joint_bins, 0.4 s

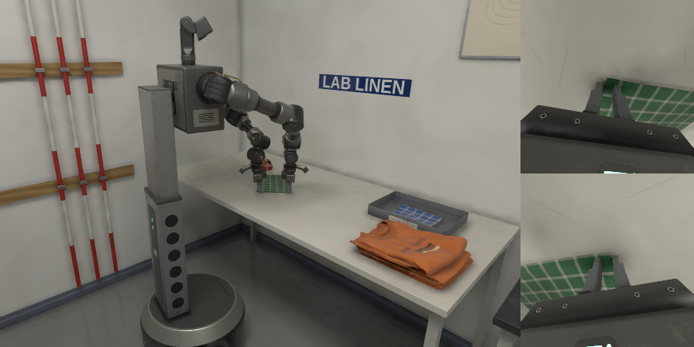R joints 71 8 -123 63 -42 -3 3, 548 -113 15, 7 11 -99, -54 -83 -13, 20. L joints 60 -9 -111 71 -67 -33 137, 413 -25 16, 16 6 -98, 55 82 14, 19. Torso joints 905. Base. Camera -575 -1574 736, 51 80 -32, 84 -54 1

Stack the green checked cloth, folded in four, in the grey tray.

127 133 131 133 136 124 127 15 128 126 127 127 124 124 131 17 128 128 128 128
